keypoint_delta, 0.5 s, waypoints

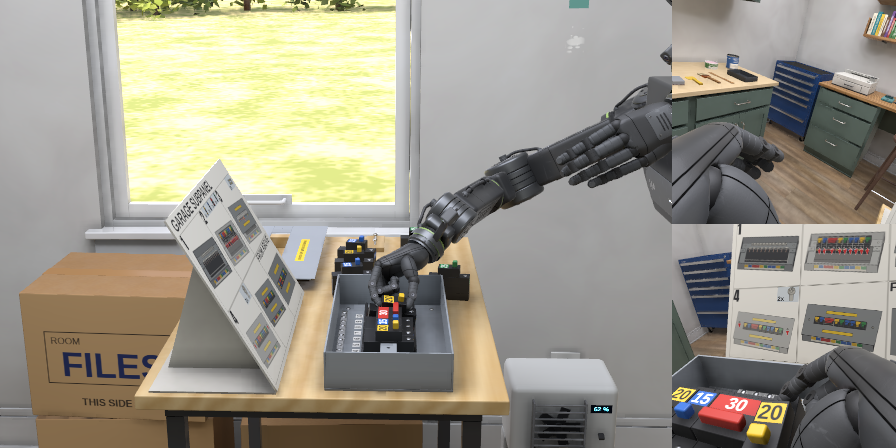R 83 542 1427, -8 67 -74, -100 -3 8, 23, tips 13 13 105, 17 60 105, 5 38 53, -8 36 47, -18 35 43. L 294 239 1110, -68 58 45, 59 7 80, 81, tips 13 10 103, 18 -89 104, 3 -89 105, -11 -90 102, -24 -88 86. Base. Camera 619, 0 27 96, 100 1 0

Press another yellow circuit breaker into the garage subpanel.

R494489499490502503521505501t501524494i498483496m500499501r500499500l500499501 L494501499502501500502501500 B500500500
